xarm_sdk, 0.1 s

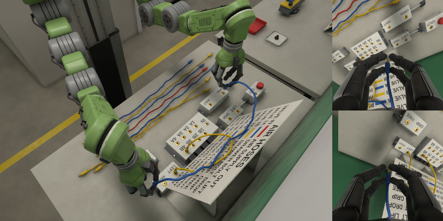R 724 -325 296, 22 13 -97, -51 86 0, 4, tips 18 -10 147, 18 10 147, -18 12 147, -18 -12 147. L 645 127 300, 10 -4 -99, 49 87 1, 4, tips 18 10 146, 18 -10 147, -18 -12 147, -18 12 147. Base. Camera 903 -415 939, -41 38 -83, 69 72 -1
right.set_servo_cartesian([724.2, -325.3, 295.8, -180.0, 14.9, -149.6])
right.set_gripper_position(25)
right.move_thumb(18.2, -9.9, 146.9)
right.move_index(18.4, 9.9, 146.7)
right.move_middle(-18.4, 12.1, 147.2)
right.move_ring(-18.4, -12.0, 147.2)
left.set_servo_cartesian([645.2, 127.3, 300.0, 179.5, 6.1, 150.6])
left.set_gripper_position(26)
left.move_thumb(18.4, 10.1, 146.4)
left.move_index(18.4, -9.7, 146.5)
left.move_middle(-18.4, -11.7, 147.1)
left.move_ring(-18.4, 12.3, 147.2)
base.move(0.0, 0.0, 0.0)

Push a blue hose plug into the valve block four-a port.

right.set_servo_cartesian([728.1, -307.0, 281.8, -180.1, 19.1, -155.2])
right.set_gripper_position(28)
right.move_thumb(18.2, -10.5, 146.8)
right.move_index(18.4, 10.0, 146.6)
right.move_middle(-18.4, -9.9, 136.2)
right.move_ring(-18.4, 11.0, 136.2)
left.set_servo_cartesian([646.6, 72.6, 285.4, 179.9, 11.6, 156.2])
left.move_thumb(18.4, 9.7, 146.0)
left.move_index(18.4, -9.8, 146.5)
left.move_middle(-18.4, 9.3, 137.2)
left.move_ring(-18.4, -10.6, 137.2)
base.move(-0.1, 0.0, 0.0)
